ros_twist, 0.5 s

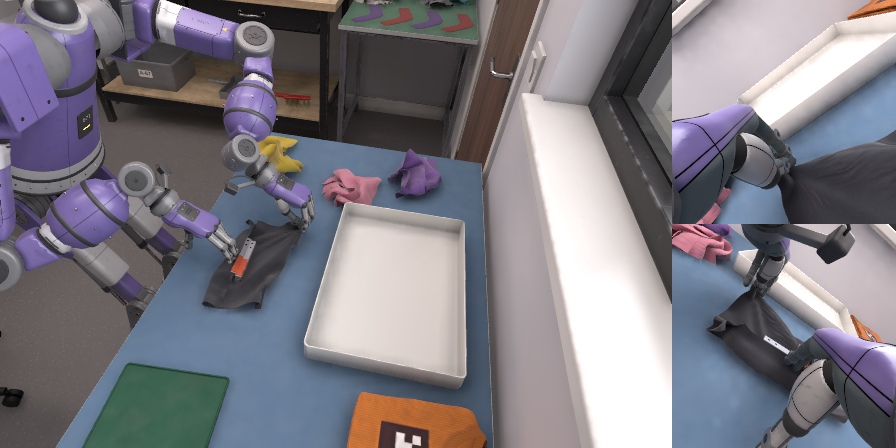R 377 -126 35, 8 0 -100, 100 0 8, 96, tips 15 -10 124, 21 104 125, 4 104 126, -13 104 122. L 552 -6 40, 17 0 -98, -98 0 -17, 0, tips 17 -55 118, 23 -58 126, 5 -50 123, -13 -49 122. Base. Camera 790 -712 762, -15 71 -69, 97 24 3

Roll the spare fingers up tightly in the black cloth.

right_twist: {linear: {x: 0.015, y: -0.003, z: 0.013}, angular: {x: 0.00, y: 0.00, z: 0.00}}
right_gripper: {position: 0.096}
right_thumb: {thumb_x: 0.000, thumb_y: 0.000, thumb_z: 0.000}
right_index: {index_x: 0.000, index_y: 0.000, index_z: 0.000}
right_middle: {middle_x: -0.001, middle_y: 0.002, middle_z: -0.002}
right_ring: {ring_x: 0.000, ring_y: 0.000, ring_z: 0.000}
left_twist: {linear: {x: 0.000, y: 0.000, z: 0.000}, angular: {x: 0.00, y: 0.00, z: 0.00}}
left_gripper: {position: 0.000}
left_thumb: {thumb_x: 0.000, thumb_y: 0.000, thumb_z: 0.000}
left_index: {index_x: 0.000, index_y: 0.000, index_z: 0.000}
left_middle: {middle_x: 0.000, middle_y: 0.000, middle_z: 0.000}
left_ring: {ring_x: 0.000, ring_y: 0.000, ring_z: 0.000}
cmd_vel: {linear: {x: 0.000, y: 0.000}, angular: {z: 0.000}}
